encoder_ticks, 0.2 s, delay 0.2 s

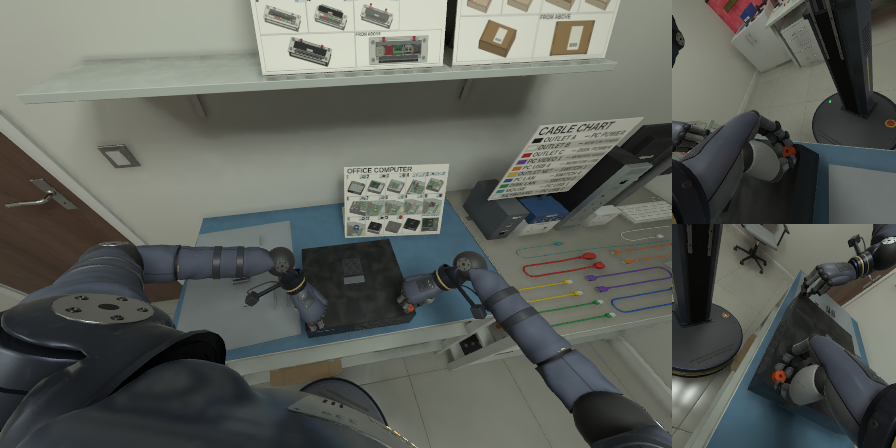R joints 36 27 -55 81 81 -79 -83, 439 -91 108, 0 -1 -100, -46 89 -1, 10, tips 13 34 124, 24 60 125, 6 58 123, -9 40 61, -21 40 55. L joints 28 58 -70 112 86 -55 -76, 289 174 108, 1 -1 -100, 40 92 0, 9, tips 18 -35 124, 24 -61 125, 6 -58 124, -10 -40 61, -21 -39 55. Torso joints 880. Base. Camera 123 29 788, 60 24 -76, 37 -93 0
2461,2360,1419,2964,2967,1151,1108,10,13,34,124,24,60,125,6,58,123,-9,40,61,-21,40,55,2370,2708,1252,3325,3022,1419,1187,9,18,-35,124,24,-61,125,6,-58,124,-10,-40,61,-21,-39,55,880,0,0,2048

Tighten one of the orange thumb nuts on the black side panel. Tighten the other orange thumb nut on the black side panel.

2239,2413,1562,3201,2621,1388,1743,0,19,57,115,22,50,121,5,52,121,-10,40,59,-21,41,52,2517,2541,1144,3225,3023,1054,792,0,15,-53,117,22,-51,122,5,-52,121,-10,-41,57,-21,-40,53,881,0,0,2048
